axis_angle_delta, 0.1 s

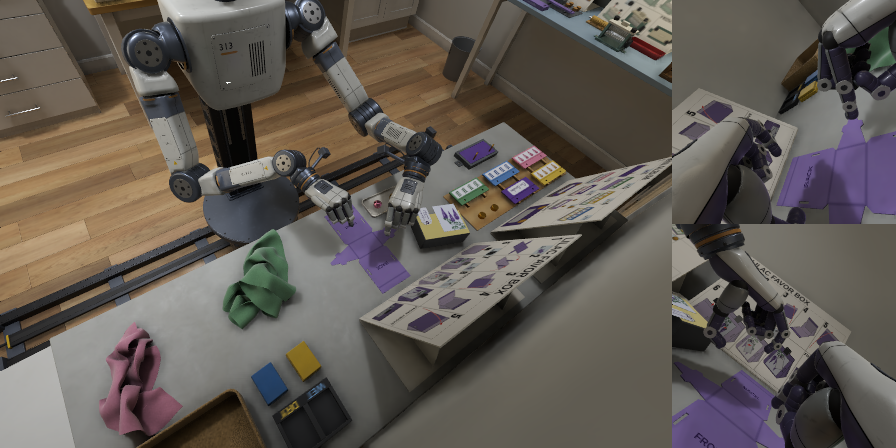R 619 42 71, 63 17 -75, 73 19 66, 0, tips 21 44 80, 18 48 125, 6 44 75, -10 40 66, -22 39 60. L 690 126 78, 32 -29 -90, -45 79 -41, 39, tips 15 -10 115, 15 -84 116, 6 -44 75, -10 -40 66, -22 -39 60. Base. Camera 964 -326 802, -41 38 -83, 55 83 11

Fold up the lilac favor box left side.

right position: 0.4 1.2 -0.4; rotation: -0.93 0.38 0.01 1.2; thumb: 0.0 0.0 0.0; index: 0.0 0.0 0.0; middle: 0.0 -0.1 0.1; ring: 0.0 -0.1 0.1; little: 0.0 -0.1 0.0
left position: 0.0 0.0 0.0; gripper: 3.9; thumb: 0.1 0.0 0.0; index: 0.0 0.0 0.0; middle: 0.0 -0.1 0.0; ring: 0.0 -0.1 -0.1; little: 0.0 -0.1 -0.1
